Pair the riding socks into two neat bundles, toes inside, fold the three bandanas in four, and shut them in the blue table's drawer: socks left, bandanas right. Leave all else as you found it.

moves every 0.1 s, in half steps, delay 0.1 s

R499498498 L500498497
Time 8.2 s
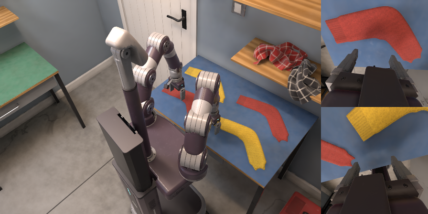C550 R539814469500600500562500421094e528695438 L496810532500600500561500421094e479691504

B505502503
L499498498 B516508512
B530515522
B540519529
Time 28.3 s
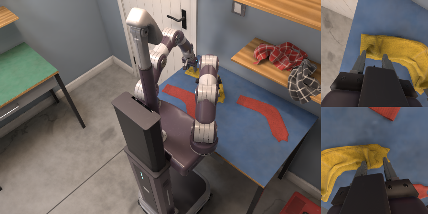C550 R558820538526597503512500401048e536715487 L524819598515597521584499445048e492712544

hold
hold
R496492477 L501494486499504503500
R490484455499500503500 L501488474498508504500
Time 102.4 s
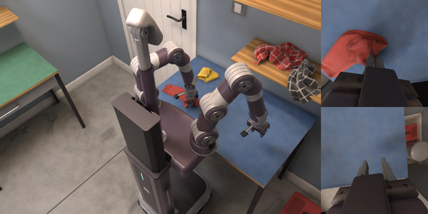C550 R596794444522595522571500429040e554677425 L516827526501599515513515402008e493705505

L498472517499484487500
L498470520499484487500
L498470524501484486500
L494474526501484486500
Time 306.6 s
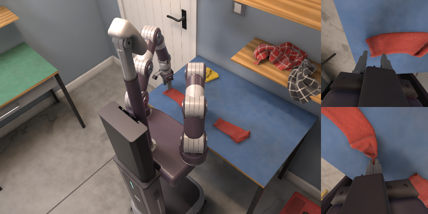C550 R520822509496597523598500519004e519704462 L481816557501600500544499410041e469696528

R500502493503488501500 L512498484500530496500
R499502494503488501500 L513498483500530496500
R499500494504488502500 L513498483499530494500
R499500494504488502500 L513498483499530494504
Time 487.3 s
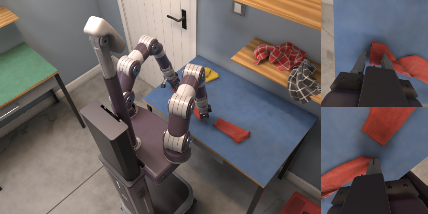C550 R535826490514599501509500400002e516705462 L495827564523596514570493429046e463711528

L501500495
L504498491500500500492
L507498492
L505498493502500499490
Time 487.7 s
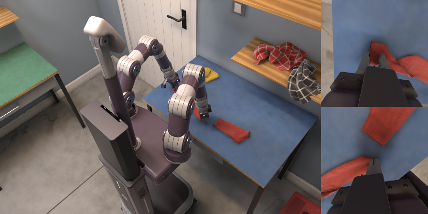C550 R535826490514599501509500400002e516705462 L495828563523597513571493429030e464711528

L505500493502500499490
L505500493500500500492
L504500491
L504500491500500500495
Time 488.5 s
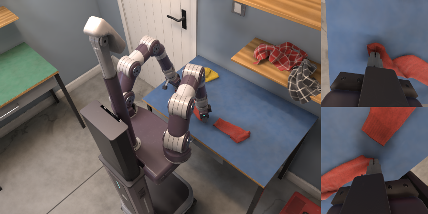C550 R535826490514599501509500400002e516705462 L498828561523596514571494430002e466711526

hold
hold
hold
L498490501501500502500
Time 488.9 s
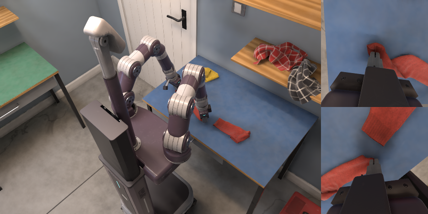C550 R535826490514599501509500400002e516705462 L498828560523596514571494430002e466711526

L495478503504502502500
L489466509505502504500
L483462514506500506500
L476468518505496504500
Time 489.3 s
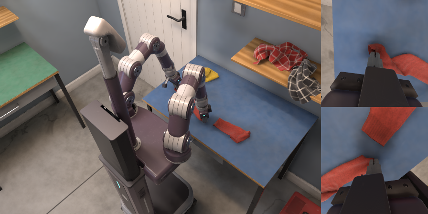C550 R535826490514599501509500400002e516705462 L496822563520597517570498429002e466705526

L472474523502494503500
L466476529501494502500
L460480530501494502500
L458484527501494502500
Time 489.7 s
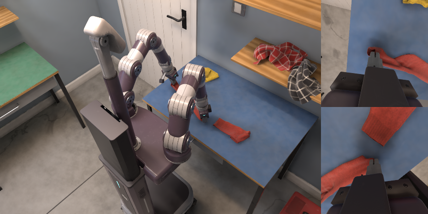C550 R535826490514599501509500400002e516705462 L489817569518597518573499432002e461701528

L458488524500492500500
L460494518500490500500
L462502510499488503500
L465512499498486504500
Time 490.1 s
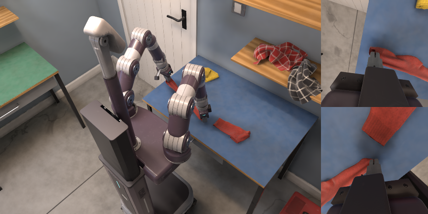C550 R535826490514599502509501400002e516705462 L481815573516597518578499437002e456700530

L468520493496486505500
L472518491496488505500
L480512493499492503500
L490506494501496502500
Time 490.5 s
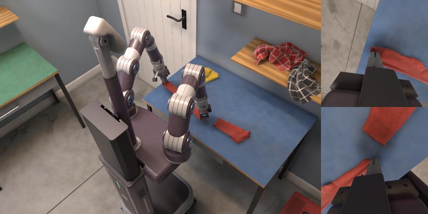C550 R535826490514599502509501400002e516705462 L475819572513598517583499444002e455701532

L495502496501498502500
hold
hold
R508494502499492498500 L506498506503504501500
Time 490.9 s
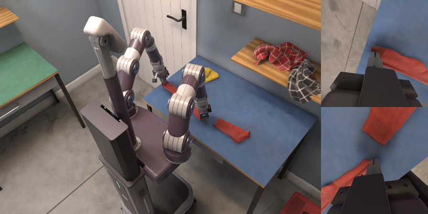C550 R535826490514599502509501400002e516705462 L475820571512598517584499445002e455702532

R516490512498484497500 L511496512504508500500
R524486521500478496500 L519496517505512497500
R527486526500472496500 L525496520505514497500
R529488530501468495500 L528496521505516497500
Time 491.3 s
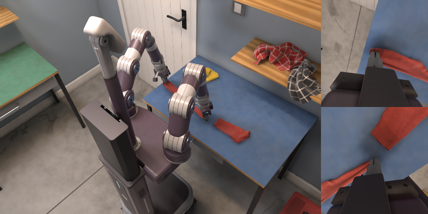C550 R539823495516599504525500403002e517705463 L479820575514597518579499439002e456703533

R530492531501468495500 L528496521505516497500
R530496531500468493500 L530498520507516496500
R528500532500470493500 L533500518507514496500
R526506538501474495500 L537514513507510496500
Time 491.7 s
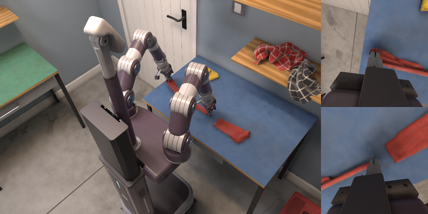C550 R545823502518598509547499412002e520706465 L485820579519596519572500431002e458706534

R525514539501480495500 L542526508507504496500
R515516526502492496500 L534526499505498497500
R499510510502506499500 L520516491502494499500
R481504490501520502500 L505506481500490500500
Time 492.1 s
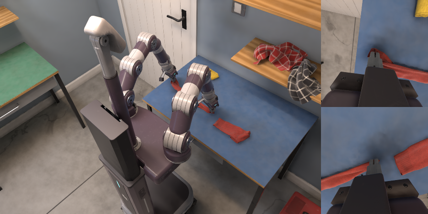C550 R548826508519598511552499414002e521711468 L492825580520595522572500431002e462711535

R467500475498528504500 L493502476498488501500
R461500465497530506500 L490502474498488501500
R457502465497530506500 L487502473498486504500
R454502469499530505500 L486502471498488504500
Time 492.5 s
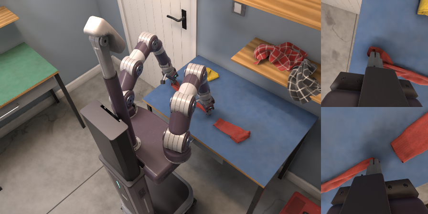C550 R540826502518598505532499405002e517709467 L490826575517596522579500439002e464709534

R454502471499528505500 L486502471497490502500
R454500476499524505500 L484500472497492502500
R454500480499520505500 L486500476497494502500
R463500484499516503500 L489500481497494502500
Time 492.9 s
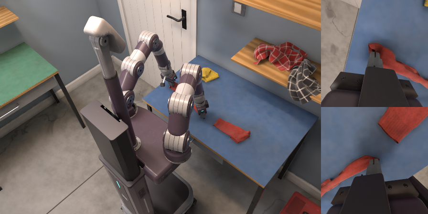C550 R530826497515599501514499401002e512708466 L488826569515597521583500443002e464707533

R475500489501510502500 L492500486
R487500494501506502500 L495500491
L497500495501498502500
hold
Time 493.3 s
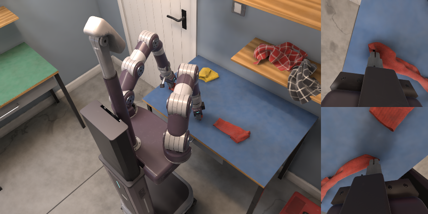C550 R527827496514599501508499400002e510707466 L487827568514597520583500445002e465707532

hold
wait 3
R500500500
hold
R499498498
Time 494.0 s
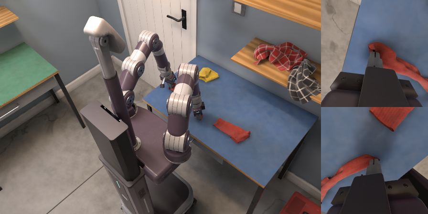C550 R527827496514599501508499400002e510707466 L487827568514597520584500445002e465707533

R499498498500500500500
hold
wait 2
R504482495500494500500 L495482503498502504500
R509466495500488500500 L491464505492504507500
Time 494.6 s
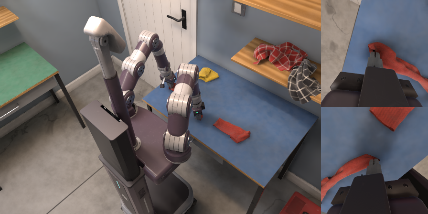C550 R527825496514599501511499401002e510706465 L486825568513597520583500444002e464706532

R516452495500484500500 L491452508489506509500
R524446498500480500500 L490448510485508511500
R527452503500476500500 L494450513487510510500
R528460509502474499500 L499458514492510507500
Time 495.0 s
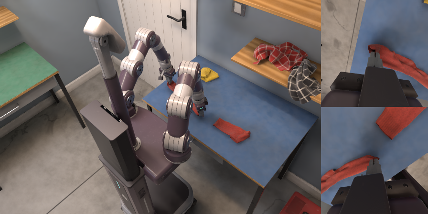C550 R532815496514599503526500403002e512699460 L484815570507599510580500440002e461700531

R535464517501474497500 L504464519498512504500
R542468524501472497500 L506468519499512503500
R546474531501470497500 L512472521500512500500
R547480533502472496500 L516480523500512500500
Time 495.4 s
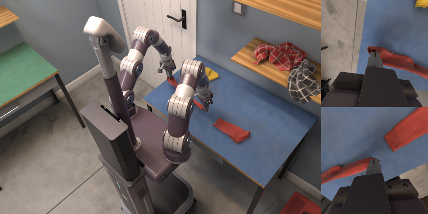C550 R540808502514599507545500411002e516696459 L486808575506599508574501433002e460699530

R544490537503478494500 L521488525502510499500
R544494540503484494500 L527494526504506495500
R545498541505490493500 L533500529508502493500
R545500541507494492500 L535500533508500493500
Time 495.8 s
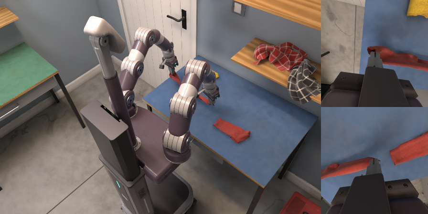C550 R550807511517598511557500418002e520700462 L492807581509599510571501429002e461702532

R543502538507494492500 L538502534508500493500
R538502534507494492500 L537502532508500493500
R528504525505496493500 L530502524506500494500
R519502517 L521502516
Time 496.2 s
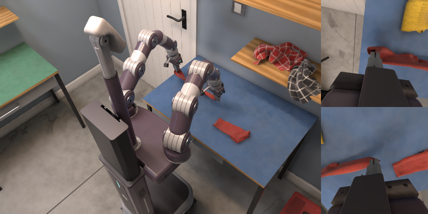C550 R558808519521596515560500420002e523704465 L499808588513598514571500430002e464707534

R509500508 L511500507
L503498501
hold
hold
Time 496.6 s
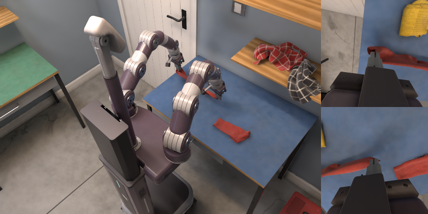C550 R559808520522596516560500420002e523705465 L501808590514598514571500430002e465708535

hold
hold
R494510494 L497508495
R490522490501504502500 L495520491
R482530485499508503500 L492532486498502501500
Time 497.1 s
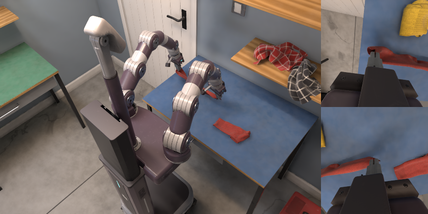C550 R558810520522596516559500420002e523706466 L500810589514598514571500429002e465709535

R476536482498510504500 L490536483498500504500
R471536477498512504500 L487536477498498504500
R469532474499516505500 L486530476498496504500
R465528472499522505500 L483526475496494505500
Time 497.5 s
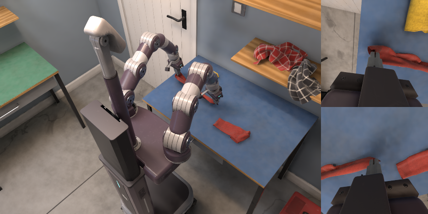C550 R553818516520597513552500415002e522709467 L498818586512599512571500430002e466712536

R461524469497524506500 L481524472495494503500
R459520468497526506500 L480522470495492503500
R460518467499526505500 L480516470496492505500
R460514467499522505500 L480512470496492505500
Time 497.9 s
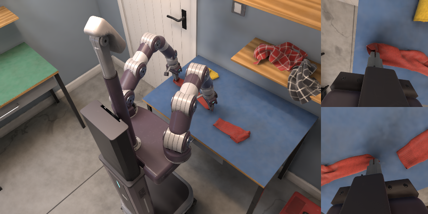C550 R545823510518598507535501406002e519710468 L494823580509599509575500434002e466713536

R459510468498520504500 L480510470498490504500
R457508469498520504500 L483506471498490504500
R457506469500520504500 L483504471497490502500
R461504472500518504500 L484504472497490502500
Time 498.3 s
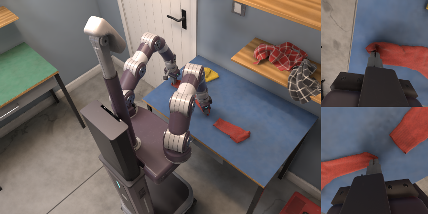C550 R536826503516599504520500402002e514709467 L491826574505600508580500440002e466711535

R463504475499516503500 L486502476498490501500
R472502479499512503500 L489500481498492501500
R480500486499508503500 L492498486
R491500492
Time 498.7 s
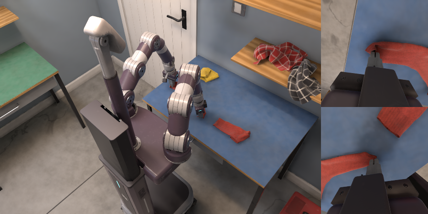C550 R529827499514599502510501400002e511708466 L488827569505600506583500445002e466710534

hold
hold
R500498493500500500514 L496498500501498502515
R500498488500500500524 L492498502501498502524
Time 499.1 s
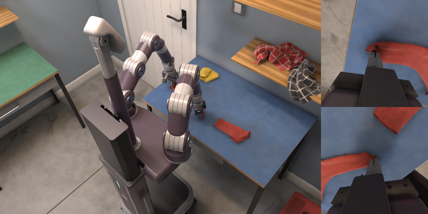C550 R528827498514599502509500400002e511708466 L488826569504600506583500445002e466710534

R500498484 L489498504500500500500
R501498481500500500504 L486498508500500500504
R501498478 L483498510500500500500
R502498476 L481498511
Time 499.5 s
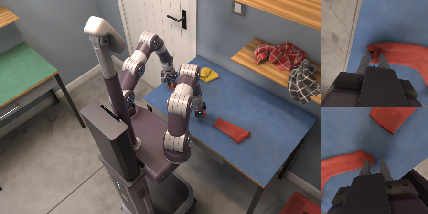C550 R529827495514599502509500400030e512707464 L485827571504600506584500445030e464710536

R502500471 L477498513
R501500469 L476498514
R501498478 L484498509
hold
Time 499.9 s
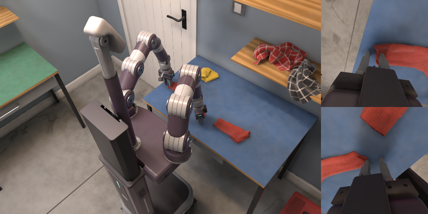C550 R529827489514599501509500400030e512706462 L480827574504600506584500445030e461710537

hold
hold
R500478496500500500503 L499480498502500499503
R501456495502500499509 L499462498502502499509
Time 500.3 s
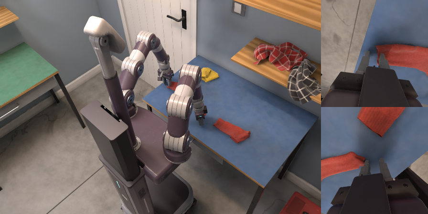C550 R529826489514599501509500400030e512704461 L480826574504600506584500445032e461709537

R504438491 L501446497502504499500
R508430486 L500438496502504499500
R515436482498496501500 L503444494502504499500
R521446476497492499504 L508452491502504499503
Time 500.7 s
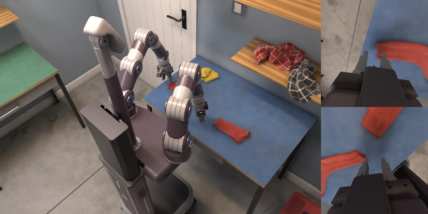C550 R531813487514599503509501400039e511693453 L480815574505600508582500443039e458701532

R531454466499490498500 L516456479502506499500
R540458456499488498500 L523458468
R546462448499488498500 L532460456502504499500
R554464441499488498504 L538462450502504499500
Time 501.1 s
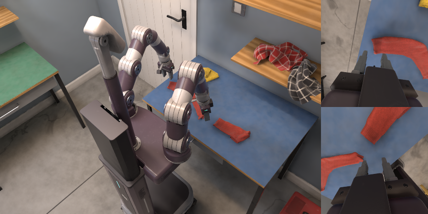C550 R538803480515599503518501402043e513686443 L484806569506599509580501440042e459694525

R559466438499488498500 L543466446501504497500
R560470436499488498500 L545470442501504497503
R560472436500488496500 L546476439501504497500
R558474437500488496503 L547482438501506497500
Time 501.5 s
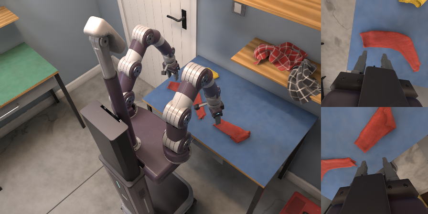C550 R551796467515599505527501404047e516681433 L494799557508599511578501438045e462688515

R554474441499488498500 L546488439
R552476447499490498500 L543494443501504497500
R549478449498490497500 L543500443501504497500
R549478449498492497500 L544502440499504498500
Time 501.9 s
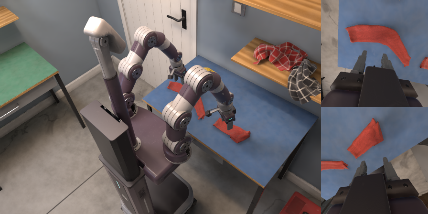C550 R563791455516598507535501406050e519679425 L504797545509599512576500435045e466687508

R549480449499492498500 L545502437499504498500
R549480449499492498500 L548504435498504497500
R547482450500492496500 L550506434498506497500
R547482453500494496500 L550508434
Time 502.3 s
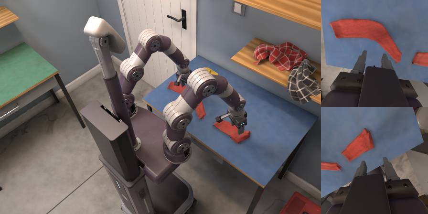C550 R573787444517598508541501409050e521678420 L515798531511599511574499433045e472687501

R545482454499494498500 L550508434500504496500
R543484455499492498500 L551510436500504496500
R541486458499492498500 L551512436498504497500
R537488460501492497500 L549512437498504497500
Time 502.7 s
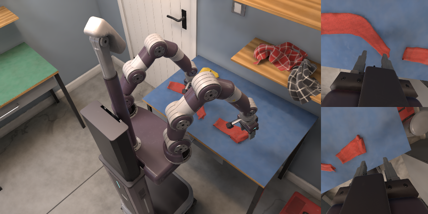C550 R583783434518598510546501411050e525679416 L526800517513599511572498431045e478690494

R533488465501494497500 L548514440498504497500
R529488470 L549516442
R525490472499498498500 L549522442498502497500
R524488473 L551530441
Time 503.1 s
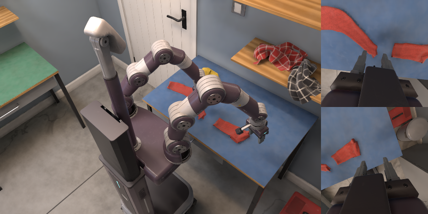C550 R591781427518598511550501413050e528680413 L538803504514598510571497429045e485695487

R523490475 L549538442496500498500
R521490476 L547544445495500496500
R518492478 L540548454
R515496482 L532550463498500497500
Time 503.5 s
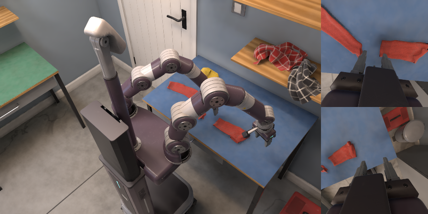C550 R596780421518598511550501413050e531681411 L549812492516598509571495429045e494705481

R513496486 L521554476
R509496488 L513556486
R505498493 L507548492
R502498496 L502534496
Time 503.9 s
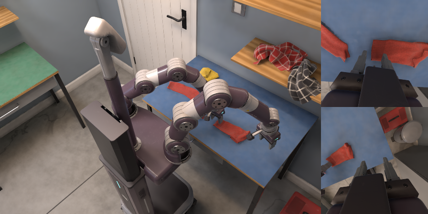C550 R599779418518598511550501413050e533682410 L553824487516598508571494430045e499715479

L497518499
L498504501
hold
R497498499
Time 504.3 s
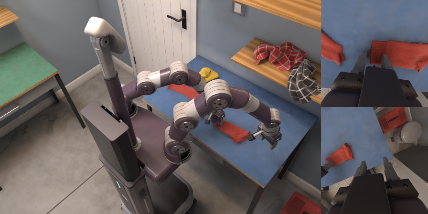C550 R600780418518598511550500413050e533682410 L554827487517598508571494429045e500717479

hold
hold
R496496500
L497498502
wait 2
